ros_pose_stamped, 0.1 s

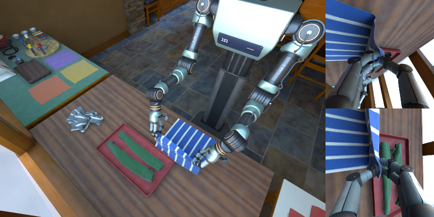R 647 -125 924, 41 40 -82, 89 -1 45, 0, tips 0 -4 143, 12 7 145, -12 5 145. L 648 122 924, 41 -40 -82, 89 37 26, 0, tips 0 3 143, 12 -3 145, -12 -4 145. Base. Camera 979 168 1724, -49 -38 -78, -61 79 0
right_pose: {position: {x: 0.6475, y: -0.1253, z: 0.9241}, orientation: {x: 0.644, y: 0.704, z: 0.300, w: 0.019}}
right_gripper: {position: 0.0000}
right_thumb: {thumb_x: 0.0000, thumb_y: -0.0037, thumb_z: 0.1427}
right_index: {index_x: 0.0115, index_y: 0.0067, index_z: 0.1454}
right_middle: {middle_x: -0.0115, middle_y: 0.0048, middle_z: 0.1447}
left_pose: {position: {x: 0.6483, y: 0.1220, z: 0.9243}, orientation: {x: 0.560, y: 0.773, z: -0.042, w: 0.294}}
left_gripper: {position: 0.0000}
left_thumb: {thumb_x: 0.0000, thumb_y: 0.0030, thumb_z: 0.1431}
left_index: {index_x: 0.0115, index_y: -0.0031, index_z: 0.1448}
left_middle: {middle_x: -0.0115, middle_y: -0.0042, middle_z: 0.1453}
base: {forward: 0.0000, left: 0.0000, turn_left: 0.000}

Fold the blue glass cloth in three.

right_pose: {position: {x: 0.6597, y: -0.1284, z: 0.9296}, orientation: {x: 0.647, y: 0.704, z: 0.293, w: 0.012}}
right_thumb: {thumb_x: 0.0000, thumb_y: 0.0107, thumb_z: 0.1347}
right_index: {index_x: 0.0115, index_y: -0.0061, index_z: 0.1393}
right_middle: {middle_x: -0.0115, middle_y: -0.0068, middle_z: 0.1391}
left_pose: {position: {x: 0.6616, y: 0.1249, z: 0.9302}, orientation: {x: 0.560, y: 0.776, z: -0.048, w: 0.287}}
left_thumb: {thumb_x: 0.0000, thumb_y: -0.0118, thumb_z: 0.1339}
left_index: {index_x: 0.0115, index_y: 0.0095, index_z: 0.1386}
left_middle: {middle_x: -0.0115, middle_y: 0.0088, middle_z: 0.1384}
base: {forward: 0.0002, left: 0.0000, turn_left: 0.000}
